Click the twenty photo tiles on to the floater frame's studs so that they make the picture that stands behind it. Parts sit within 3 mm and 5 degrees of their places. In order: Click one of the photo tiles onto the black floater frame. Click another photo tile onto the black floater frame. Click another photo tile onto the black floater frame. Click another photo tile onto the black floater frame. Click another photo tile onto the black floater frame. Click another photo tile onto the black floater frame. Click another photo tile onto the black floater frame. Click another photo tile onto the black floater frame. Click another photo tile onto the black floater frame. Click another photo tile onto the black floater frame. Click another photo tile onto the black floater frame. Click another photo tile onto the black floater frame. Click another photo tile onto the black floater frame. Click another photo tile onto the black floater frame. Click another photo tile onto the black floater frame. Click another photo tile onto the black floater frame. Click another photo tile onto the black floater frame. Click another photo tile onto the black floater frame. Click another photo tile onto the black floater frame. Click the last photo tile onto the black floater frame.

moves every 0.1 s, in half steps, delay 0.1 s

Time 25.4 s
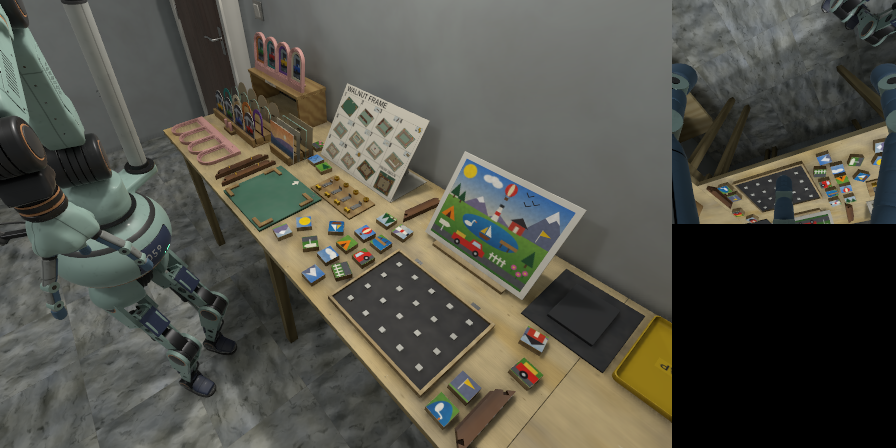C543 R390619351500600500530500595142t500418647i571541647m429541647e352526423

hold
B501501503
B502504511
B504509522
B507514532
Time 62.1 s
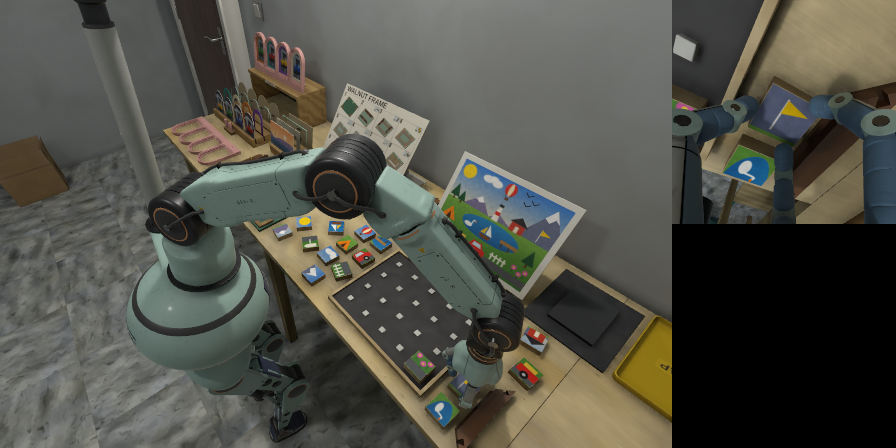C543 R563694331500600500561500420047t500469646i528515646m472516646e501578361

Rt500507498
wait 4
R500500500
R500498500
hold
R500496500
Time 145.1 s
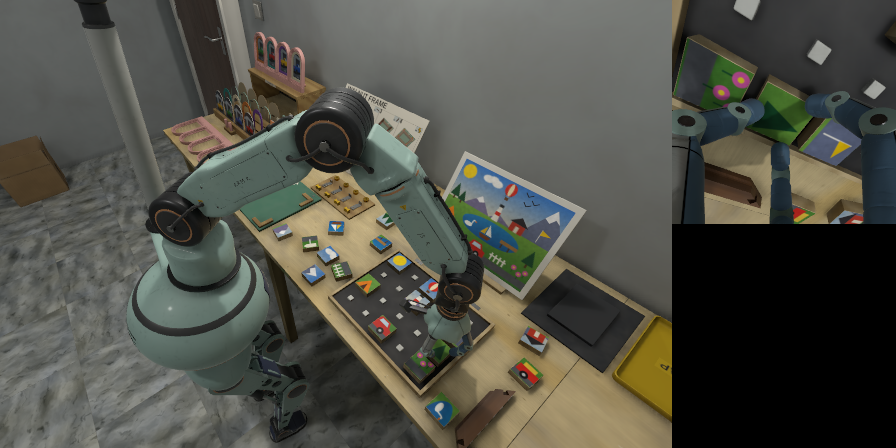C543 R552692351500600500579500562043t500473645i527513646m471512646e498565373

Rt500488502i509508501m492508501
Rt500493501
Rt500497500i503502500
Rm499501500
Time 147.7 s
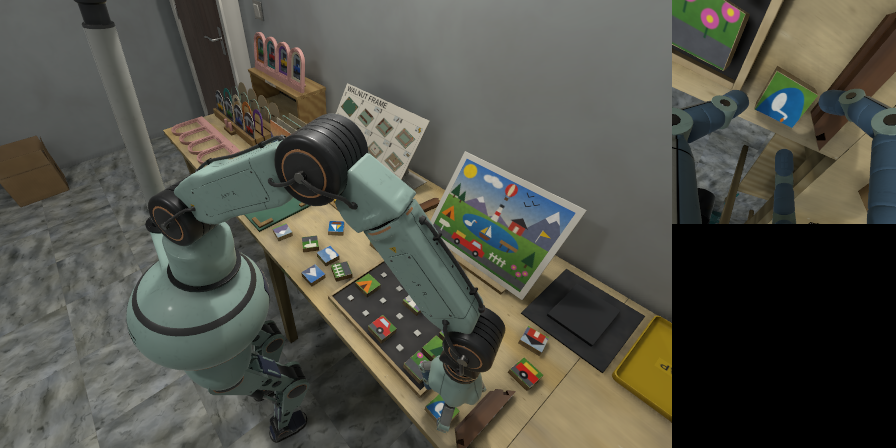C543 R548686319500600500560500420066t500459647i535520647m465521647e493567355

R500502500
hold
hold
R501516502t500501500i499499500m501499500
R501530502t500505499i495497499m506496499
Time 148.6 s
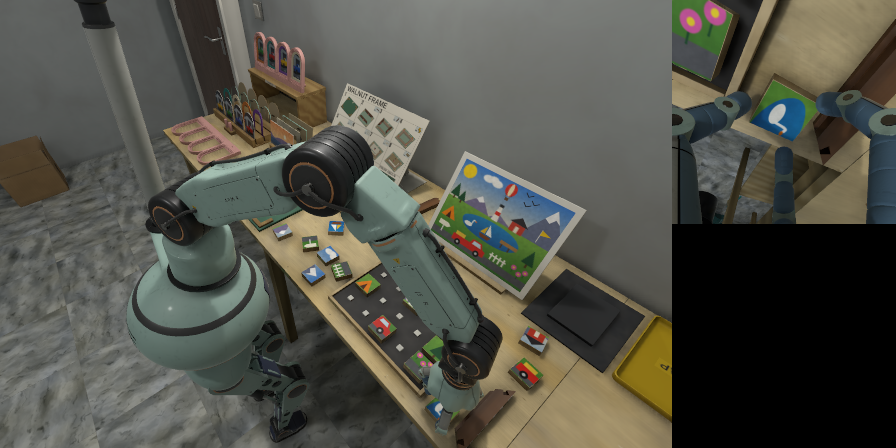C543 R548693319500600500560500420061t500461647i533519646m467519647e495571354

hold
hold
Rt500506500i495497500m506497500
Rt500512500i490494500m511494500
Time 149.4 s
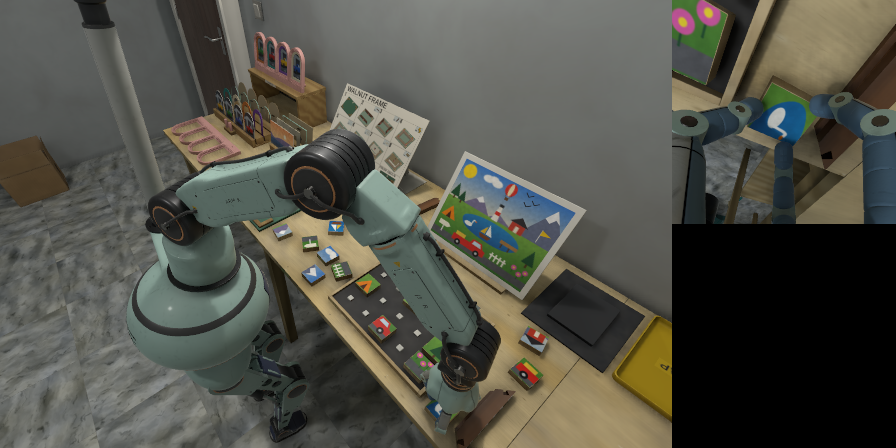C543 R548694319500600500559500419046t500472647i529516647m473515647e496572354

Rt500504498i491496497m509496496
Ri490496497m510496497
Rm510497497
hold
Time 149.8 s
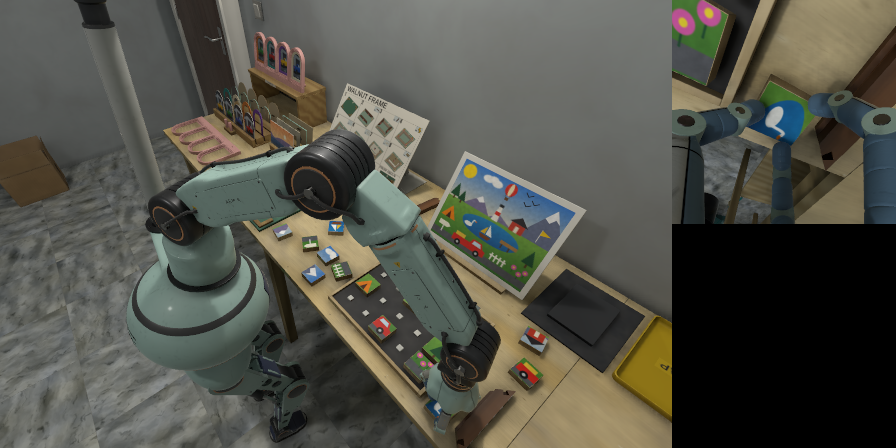C543 R548694319500600500559500419043t500473645i529514646m473513646e496572354

R500498500
R500496500
R500494500
R500490500
R500484500
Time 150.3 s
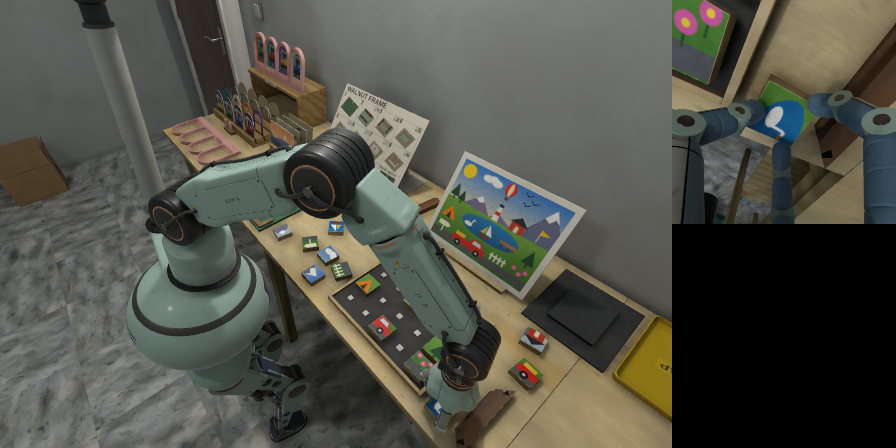C543 R548694319500600500559500419043t500473645i529514646m473513646e495572354

R500474500
R500466500
R500470500
R500480500
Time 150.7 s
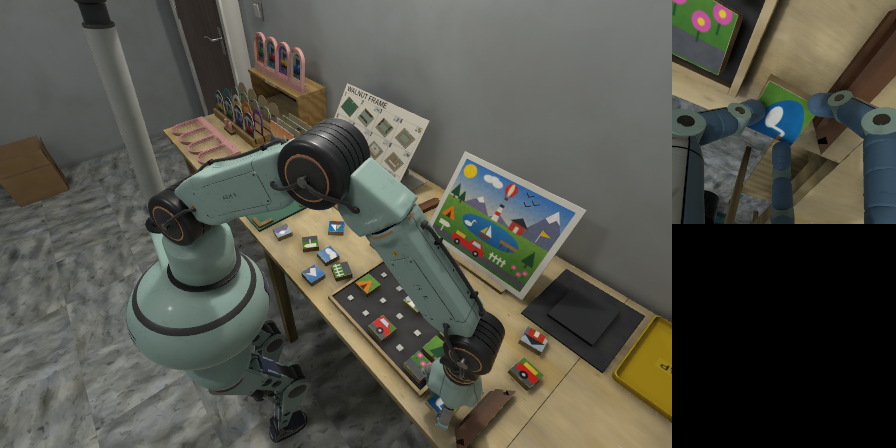C543 R548688319500600500559500419043t500473645i529514646m473513646e494568355

R500490500
hold
R500498500
hold
hold
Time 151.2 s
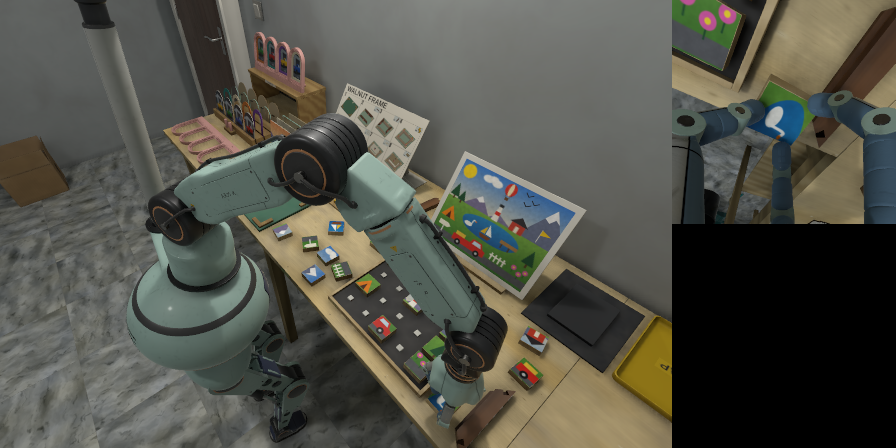C543 R548685319500600500559500419043t500473645i529514646m473513646e493567356

hold
R492496520498486501500
R484492542498470501500
R477486567500456500500
R471486586500444500500
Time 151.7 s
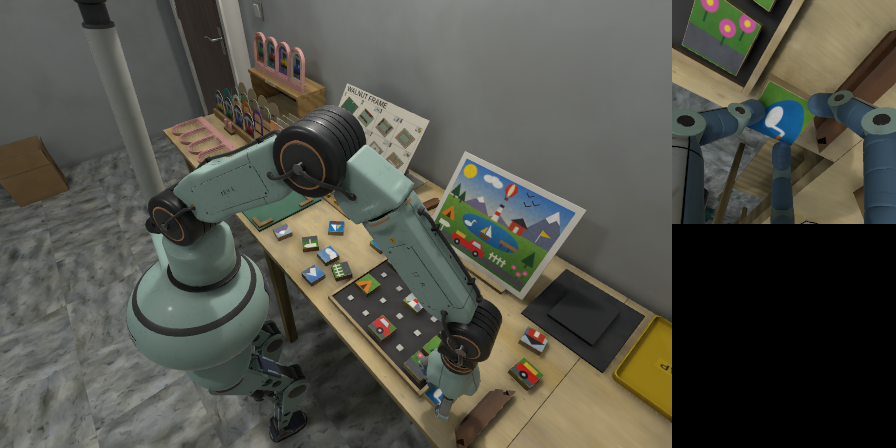C543 R546685324500600500567500426043t500473645i529514646m473513646e492564358

R466488602500432500500
R462492611501426502500
R459496615501424502500
R460500616500422500500
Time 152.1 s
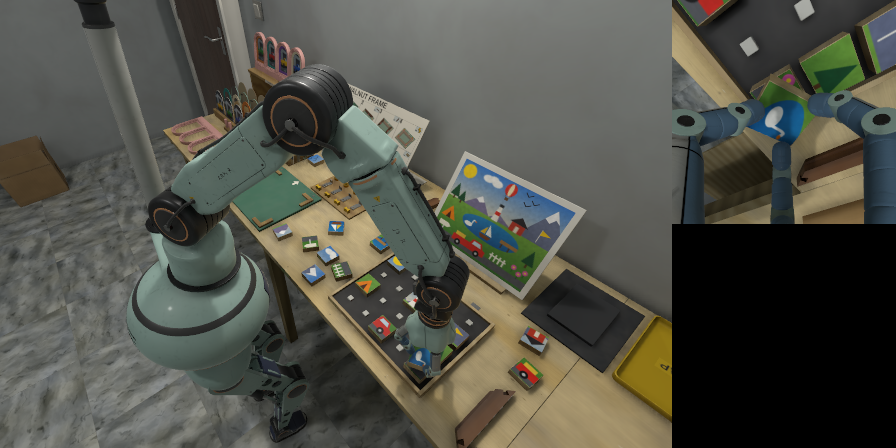C543 R539682345500600500594500467043t500473645i529514646m473513646e488554371

R459504615500424500500
R460508612501424502500
R464512603501430502500
R468516589501440502500
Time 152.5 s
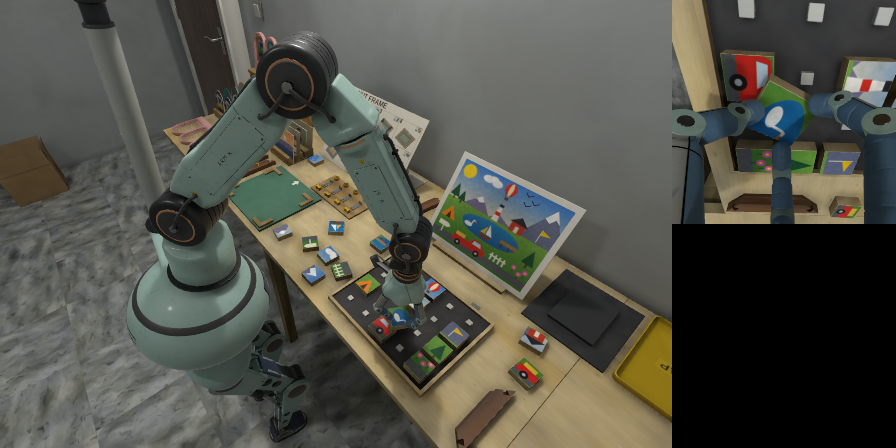C543 R530683370500600499597500525043t500473645i529514646m473513646e485548384

R477514567501456502500
R484512547503470501500
R490508528503482501500
R496504514500492500500
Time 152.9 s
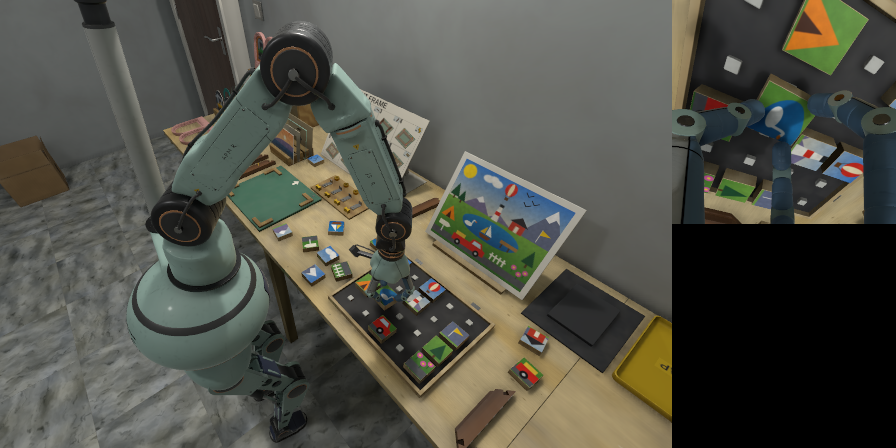C543 R525686386500600500582500557043t500473645i529514646m473513646e484547392

R500500504500496500500
hold
hold
hold
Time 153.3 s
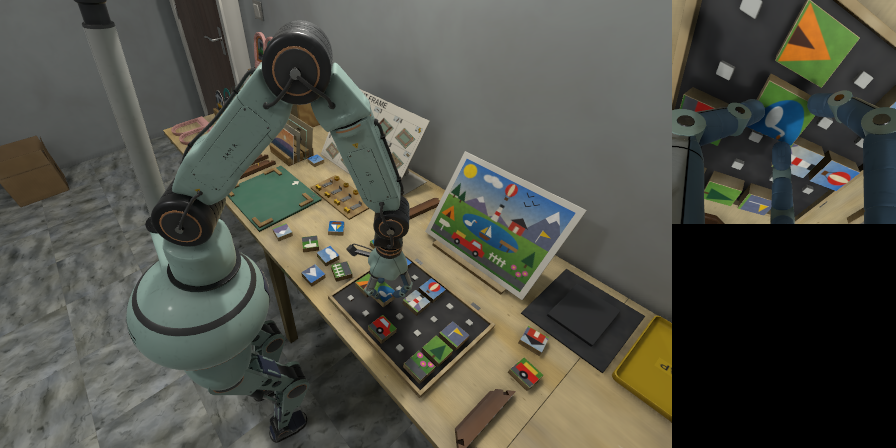C543 R524686388500600500579500561043t500473645i529514646m473513646e484547393

R498510496500502500500
R497518495
R498518496
R500514500
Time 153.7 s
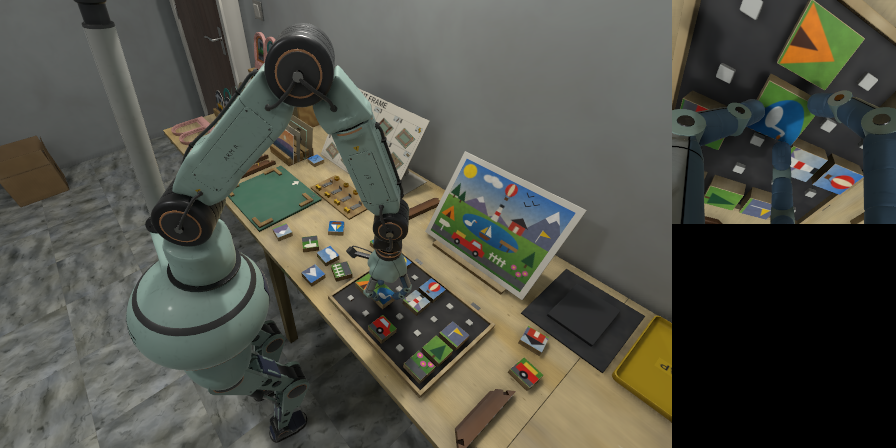C543 R524688387500600500580500560043t500473645i529514646m473513646e486548393

R500512500
R500512500
R500516500
R500520500
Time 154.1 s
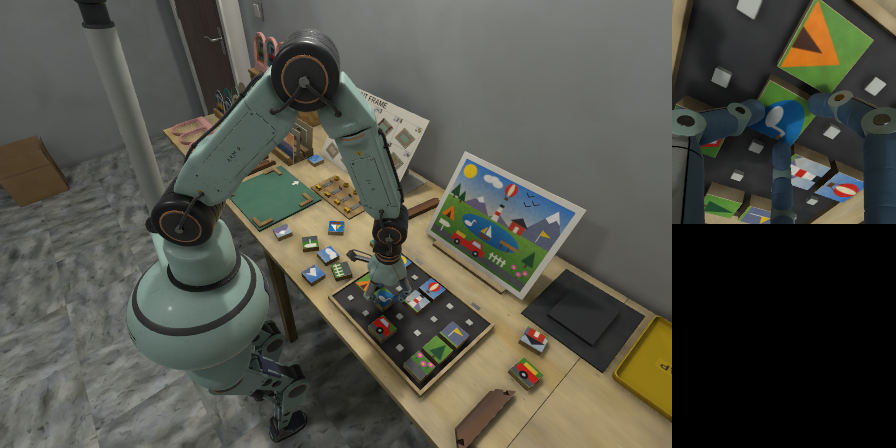C543 R524691387500600500580500560043t500473644i529514646m473513646e488550393

R498520501t500502500
R500526500
R498526501
R500524500
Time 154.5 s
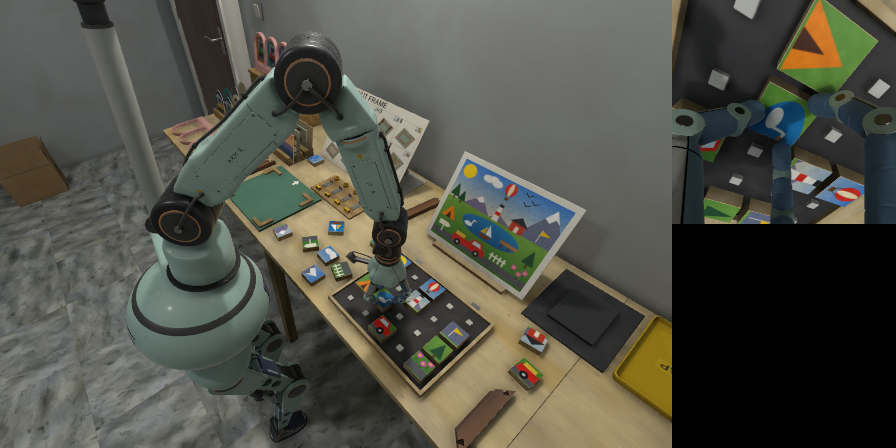C543 R524693387500600500580500560043t500474644i529514645m473513646e489551393

R500514500
R498504501
R498498501
R500496500
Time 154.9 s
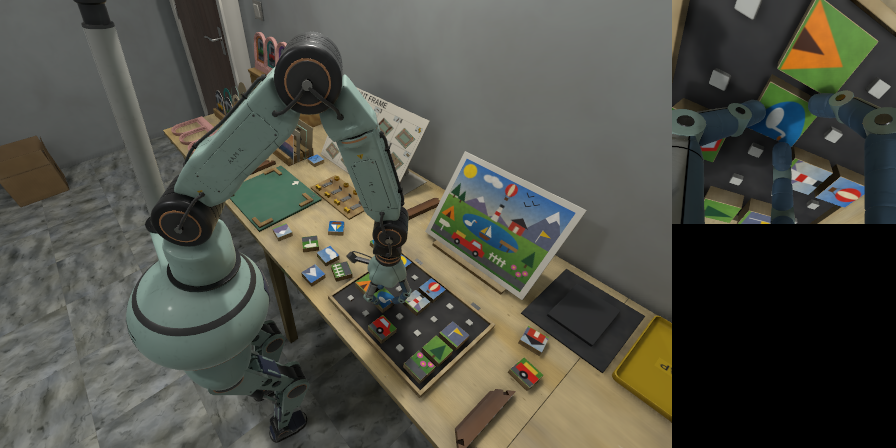C543 R524692387500600500580500560043t500474644i529514645m472514646e488551393

R500496500
R500496500
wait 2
Rt500500499i491497497m509498497
R500496500t500494501i497501499m502501499
Rt500487502i504505500m495506500
Rt500486502i507507500m492507500
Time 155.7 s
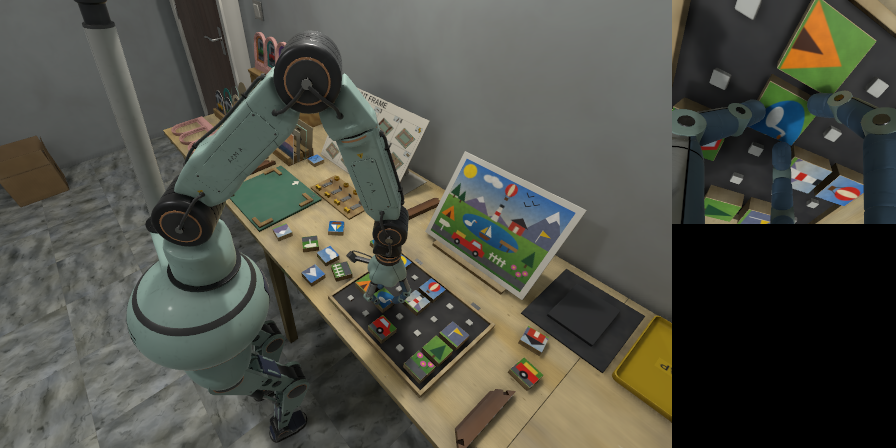C543 R524692387500600500580500560044t500473644i529514646m472513646e488551393

Ri508507501m492507501
Ri505503501m495503501
hold
hold
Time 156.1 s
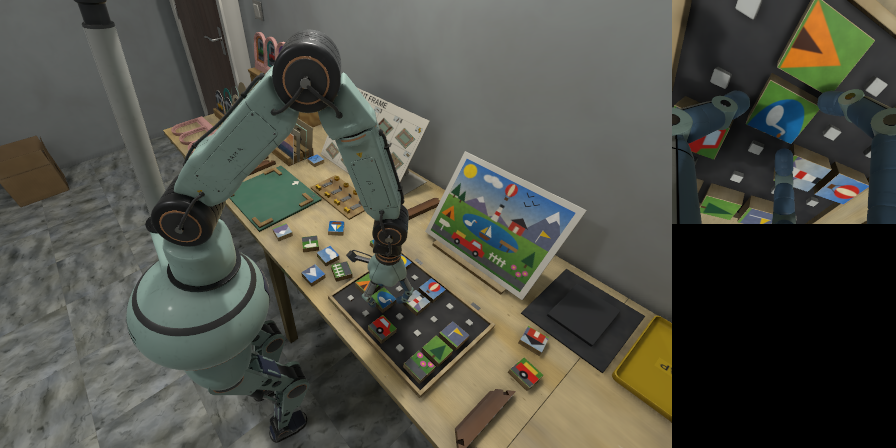C543 R524691387500600500580500560065t500459646i534520646m465520647e488550393

R498498501
R500496500
R500488500
R500476500
R494474519500496500500t500498500i502501500m498501500
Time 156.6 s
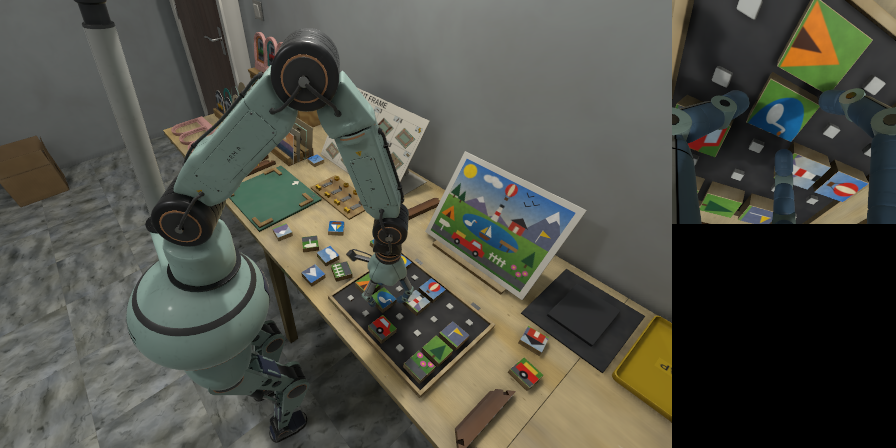C543 R524690387500600500580500560066t500459646i536520647m464521647e487549393

R484480551500486500500
R474486584501476502500t500498500
R469488605501470502500
R468488614503466501500
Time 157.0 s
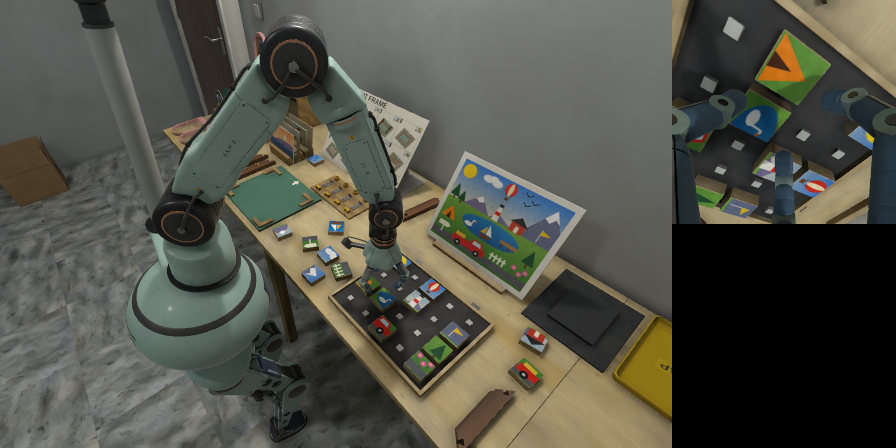C543 R521685397500600500574500568069t500458646i537521647m463521647e482546398

R465486614504466503500
R464488616504466503500
R465490618503468501500
R465492618503466501500
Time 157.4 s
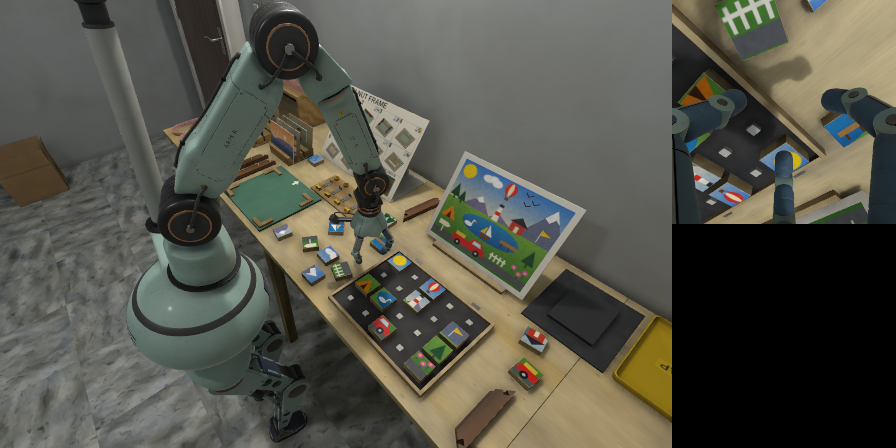C543 R514683422499600501554500584070t500457646i537521647m463521647e476543410

R466496615504466503500
R464500616504466503500
R465500618505468502500
R465500618505468502500
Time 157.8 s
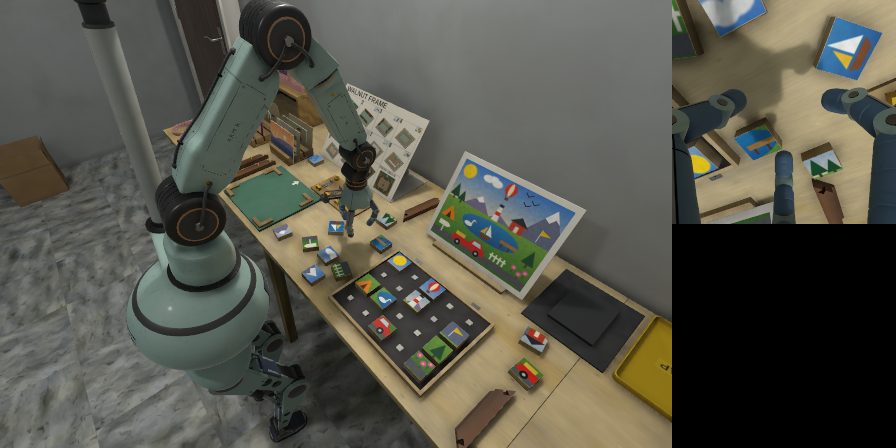C543 R507682447498600501531499595070t500457646i537521647m463521647e472544423

R464500616504466500500
R466500615504466500500
R466500615503466501500
R465500614503466501500
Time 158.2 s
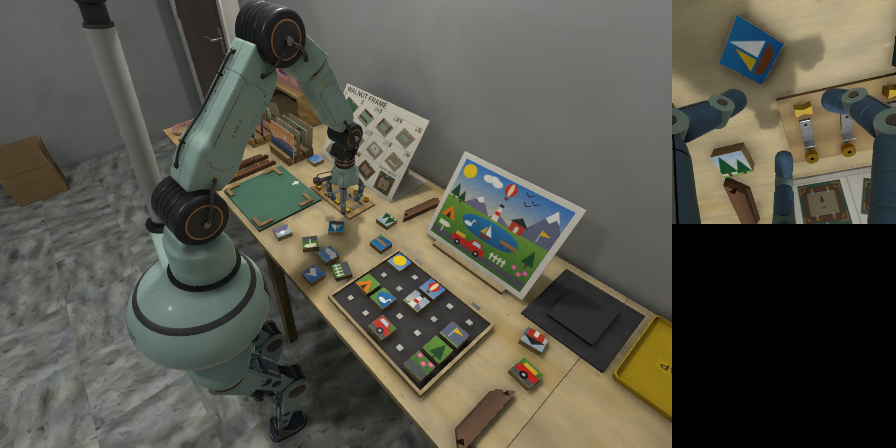C543 R499682473497600503506497600070t500457646i537521647m463521647e468548435

R464502616505466502500
R464502616505466502500
R466500615504468500500
R464500616504468500500
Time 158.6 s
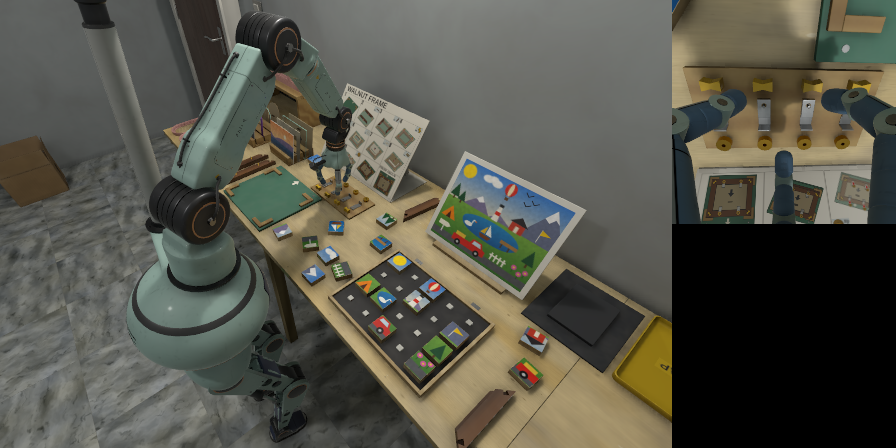C543 R492682498495600504480495598070t500457646i537521647m463521647e464555447

R465500614504466500500
R466500615504466500500
R465500614504468500500
R467502608506468499500
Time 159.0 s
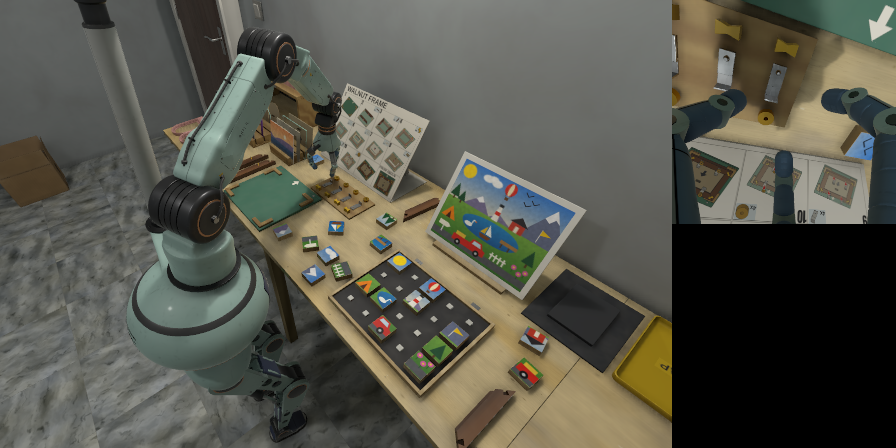C543 R485682524495600505456494590070t500457646i537521647m463521647e460566459

R471502595506472499500
R475500581504478500500
R480500569504480500500
R485500553504484500500
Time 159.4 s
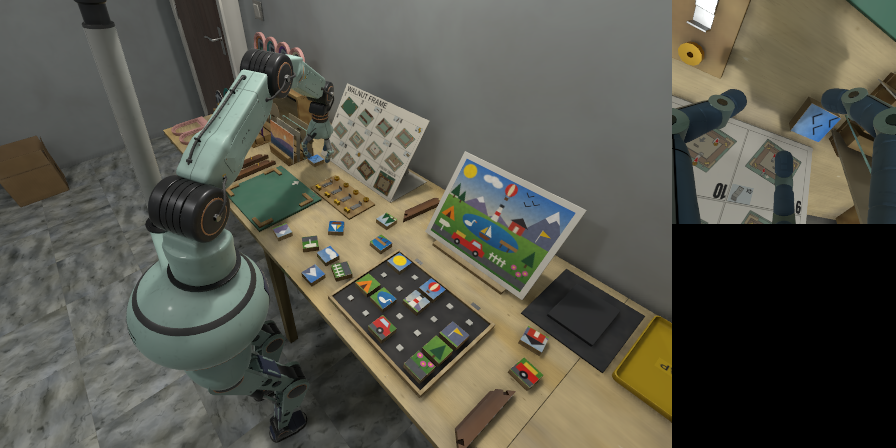C543 R478682545494600506438491578070t500457646i537521647m463521647e456580469

R489500540502490499500
R493500526502494499500
R496500514502496499500
R498500505
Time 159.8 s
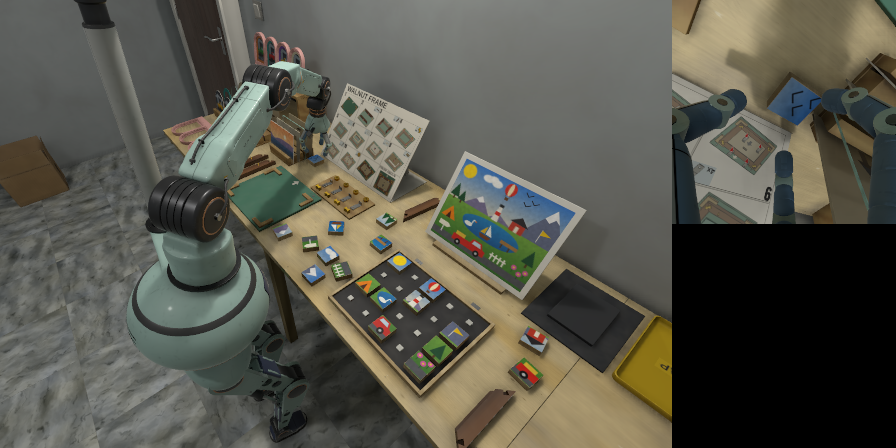C543 R476682555493600507432491572070t500457646i537521647m463521647e454589473

R499502503
hold
R500500500
hold
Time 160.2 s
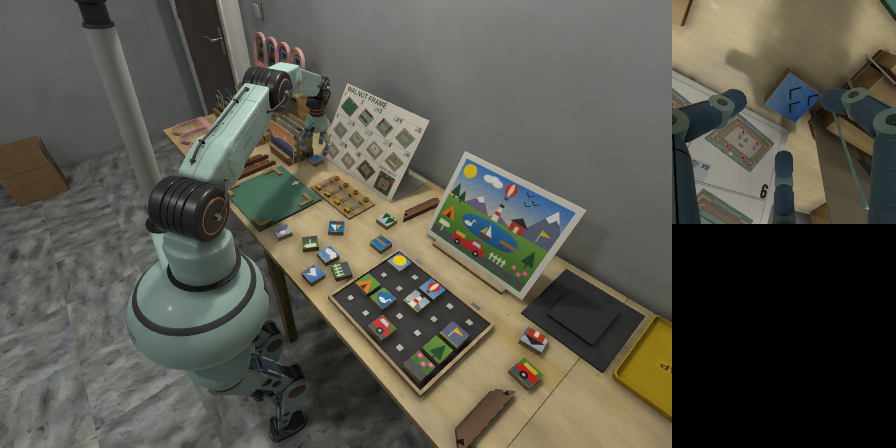C543 R476682556494600507431491572070t500457646i537521647m463521647e454590474

R500508500
R499522503
R497540506500498500500
R495554507
R497552506
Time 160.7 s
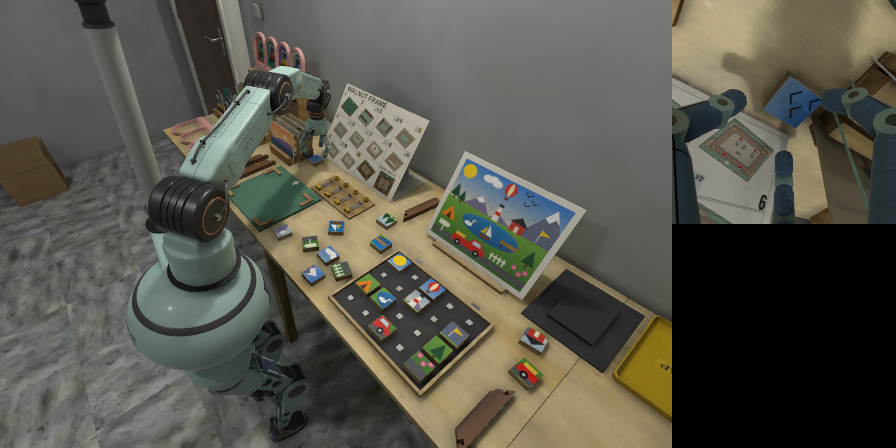C543 R475686556494600507431491571070t500457646i537521647m463521647e454593475

R498540505
R499524503
R499516503
R499510503
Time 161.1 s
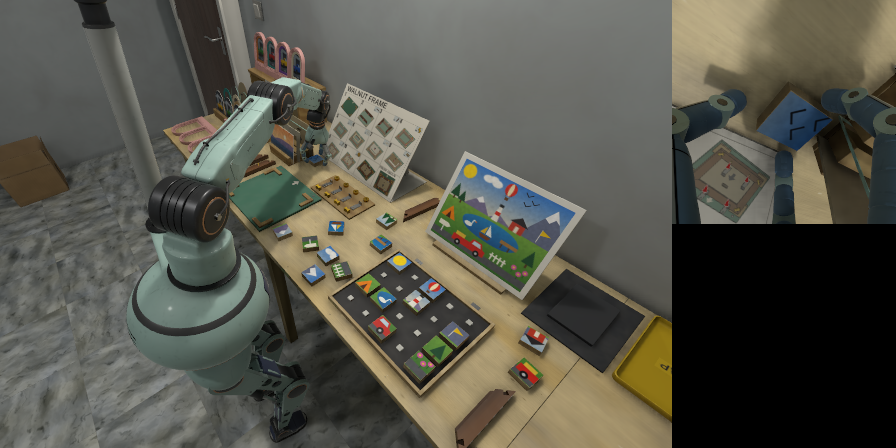C543 R475695557494600507430491571070t500457646i537521647m463521647e454600477

hold
hold
Rt500506500i495497500m505497500
Rt500512500i489494500m511494500
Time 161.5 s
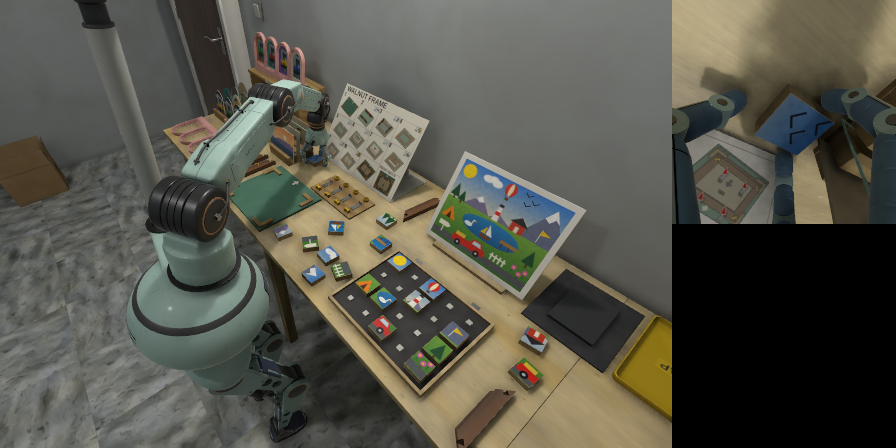C543 R475697558494600507430491571070t500457646i537521647m463521647e453602477

Rt500512500m511494500
Rt500511500i490494500m511494500
Rt500499499i496499498m504499498
Rt500500499i492497497m508497497
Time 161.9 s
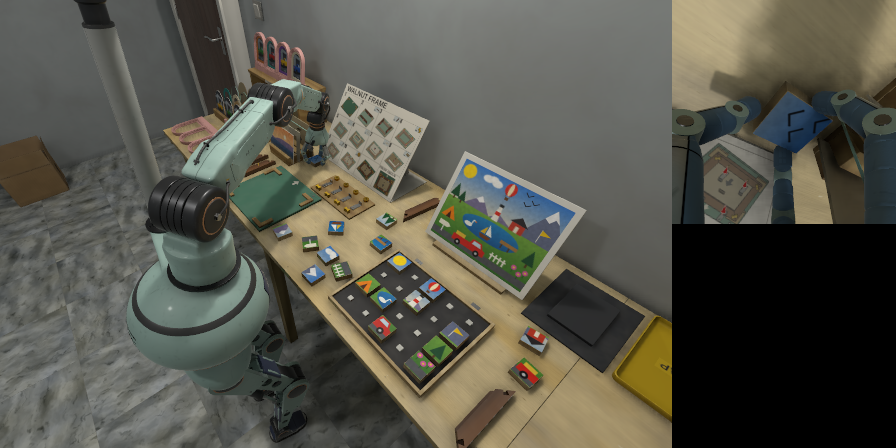C543 R475696558494600507430490571050t500471646i531516648m469516648e453601477

Rt500501498i489496495m511495495
hold
Ri489497497
hold
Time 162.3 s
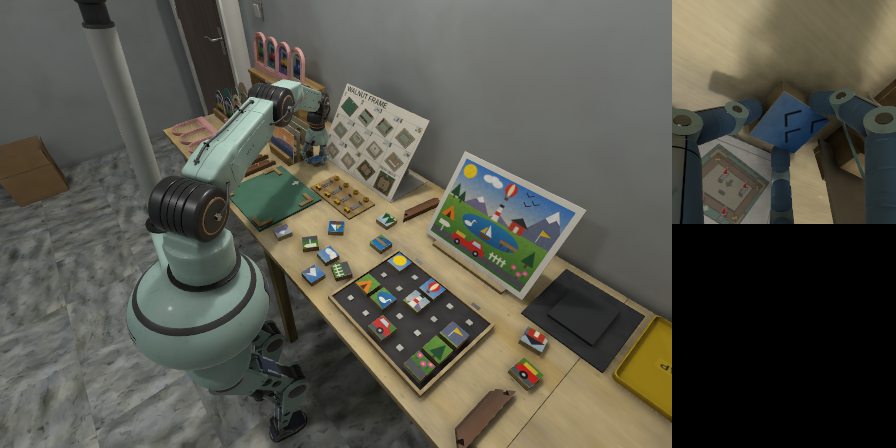C543 R475697558494600507430491571048t500471645i531513646m469514646e454602477

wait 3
R502496499
R501492497
R501484497
R501474497
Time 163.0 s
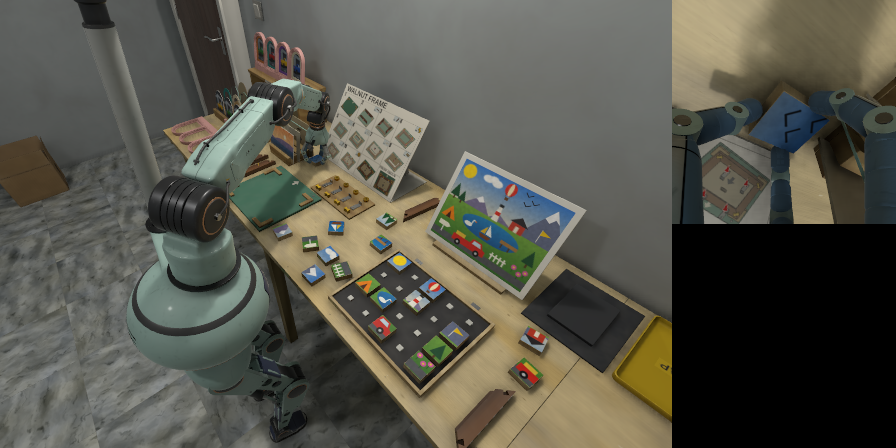C543 R475696557494600507430491571048t500471644i531513646m469513646e454601477

R502456495
R502444492
R503452494
R502470495
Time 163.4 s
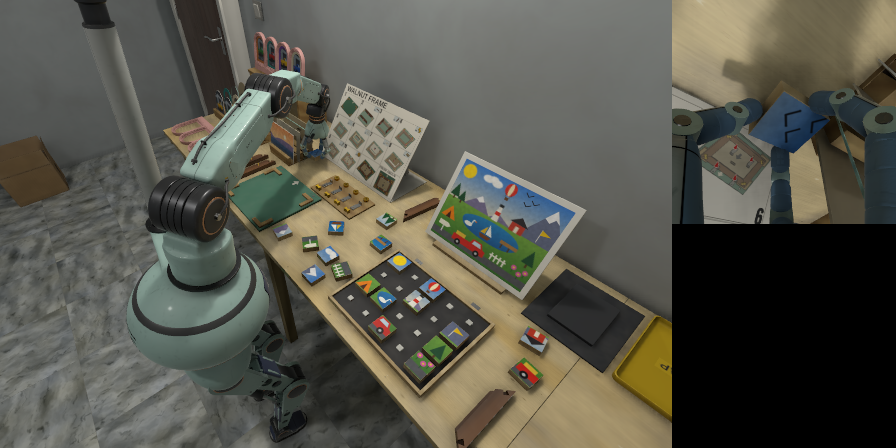C543 R475687556494600507430490571048t500471644i531513646m469513646e454593475

R501486497
R500492500
hold
hold
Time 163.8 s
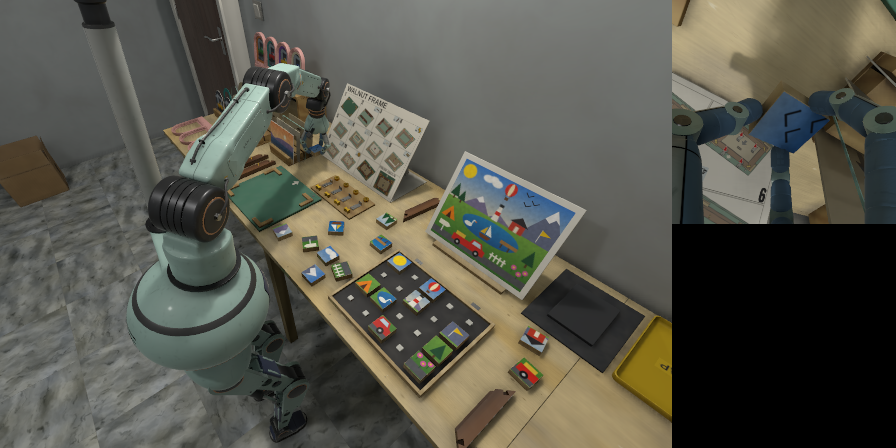C543 R475683555494600507430491571048t500471644i531513646m469513646e454590474

hold
R506500481500502500500
R512498459500506500500
R518496436500508500500
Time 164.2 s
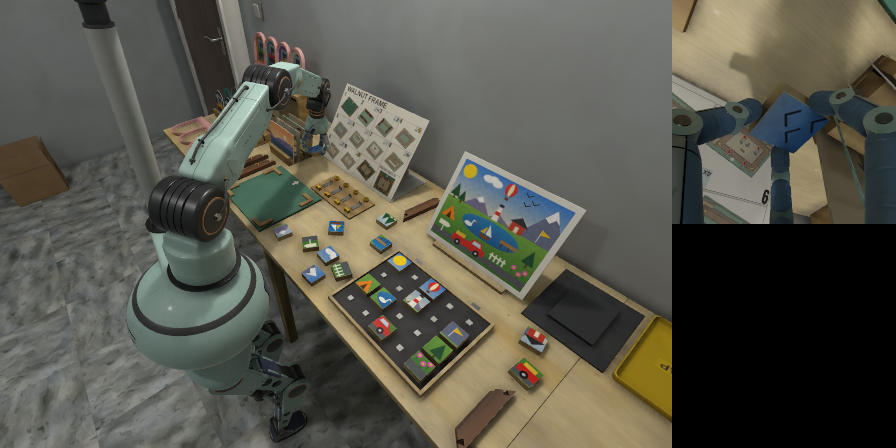C543 R476683553494600507431491572048t500471644i531513646m469513646e454588473

R523496420498510501500
R529496405498512501500
R530498394497512499500
R530498391497512499500
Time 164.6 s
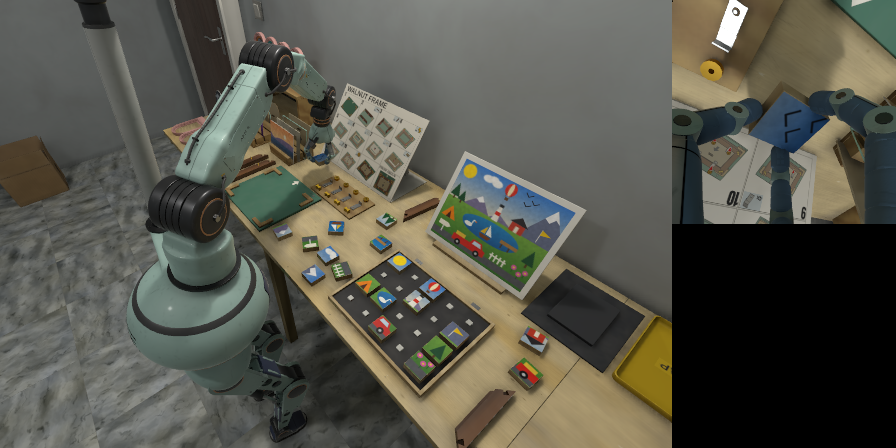C543 R481682534494600508437490577048t500471644i531513646m469513646e457573465

R532500390497512499500
R532502390497512499500
R532502390499512498500
R531502388500514500500
